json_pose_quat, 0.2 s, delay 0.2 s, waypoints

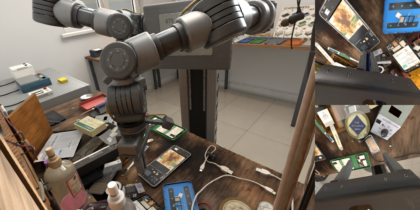R 370 -140 92, 0 0 -100, -41 -91 0, 88. L 600 -9 44, 0 0 -100, 98 18 0, 8. Base. Camera 912 215 425, -80 -39 -47, -38 92 -11
{"right": {"position": [0.370, -0.140, 0.092], "rotation": [0.001, -0.978, 0.208, 0.000], "gripper": 0.088}, "left": {"position": [0.600, -0.009, 0.044], "rotation": [0.001, -0.641, -0.768, -0.001], "gripper": 0.008}, "base": [0.000, 0.000, 0.000]}

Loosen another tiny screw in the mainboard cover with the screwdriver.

{"right": {"position": [0.371, -0.139, 0.092], "rotation": [0.001, -0.979, 0.202, 0.001]}, "left": {"position": [0.600, -0.008, 0.040], "rotation": [0.000, -0.218, -0.976, 0.003], "gripper": 0.000}, "base": [0.000, 0.000, 0.001]}
